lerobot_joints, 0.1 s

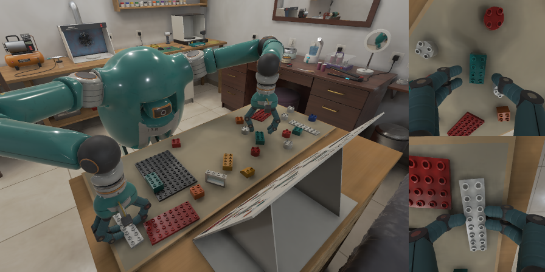R joints 110 82 -80 100 -82 84 -48, 527 -305 860, 0 -1 -100, 2 -100 1, 27, tips 0 -25 130, 12 19 131, -12 19 131. L joints 114 81 -75 112 -79 90 -78, 483 244 913, 3 2 -100, -72 -69 -3, 48, tips 0 33 146, 12 -32 147, -12 -32 147. Torso joints 372. Base. Camera 886 -331 1334, -66 50 -56, 62 79 -2
{"right_j1.pos": 109.6, "right_j2.pos": 81.6, "right_j3.pos": -80.4, "right_j4.pos": 100.2, "right_j5.pos": -81.6, "right_j6.pos": 84.0, "right_j7.pos": -48.2, "right_grip.pos": 21, "right_thumb_x.pos": 0.0, "right_thumb_y.pos": -24.8, "right_thumb_z.pos": 129.9, "right_index_x.pos": 11.5, "right_index_y.pos": 18.7, "right_index_z.pos": 130.7, "right_middle_x.pos": -11.5, "right_middle_y.pos": 19.2, "right_middle_z.pos": 130.6, "left_j1.pos": 114.3, "left_j2.pos": 81.0, "left_j3.pos": -74.5, "left_j4.pos": 112.3, "left_j5.pos": -79.0, "left_j6.pos": 89.9, "left_j7.pos": -78.5, "left_grip.pos": 38, "left_thumb_x.pos": 0.0, "left_thumb_y.pos": 33.4, "left_thumb_z.pos": 145.9, "left_index_x.pos": 11.5, "left_index_y.pos": -32.1, "left_index_z.pos": 146.7, "left_middle_x.pos": -11.5, "left_middle_y.pos": -32.1, "left_middle_z.pos": 146.7, "t1.pos": 372.2, "forward.pos": 0.0, "left.pos": 0.0, "turn_left.pos": 0.0}

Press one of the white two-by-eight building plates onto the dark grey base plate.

{"right_j1.pos": 109.6, "right_j2.pos": 81.5, "right_j3.pos": -80.5, "right_j4.pos": 100.3, "right_j5.pos": -81.6, "right_j6.pos": 83.9, "right_j7.pos": -48.1, "right_grip.pos": 18, "right_thumb_x.pos": 0.0, "right_thumb_y.pos": -23.5, "right_thumb_z.pos": 128.3, "right_index_x.pos": 11.5, "right_index_y.pos": 17.5, "right_index_z.pos": 129.6, "right_middle_x.pos": -11.5, "right_middle_y.pos": 17.6, "right_middle_z.pos": 129.4, "left_j1.pos": 114.3, "left_j2.pos": 81.0, "left_j3.pos": -74.5, "left_j4.pos": 112.3, "left_j5.pos": -79.0, "left_j6.pos": 89.9, "left_j7.pos": -78.5, "left_grip.pos": 38, "left_thumb_x.pos": 0.0, "left_thumb_y.pos": 33.3, "left_thumb_z.pos": 145.9, "left_index_x.pos": 11.5, "left_index_y.pos": -32.5, "left_index_z.pos": 147.0, "left_middle_x.pos": -11.5, "left_middle_y.pos": -32.5, "left_middle_z.pos": 147.0, "t1.pos": 372.1, "forward.pos": -0.1, "left.pos": 0.2, "turn_left.pos": 0.0}
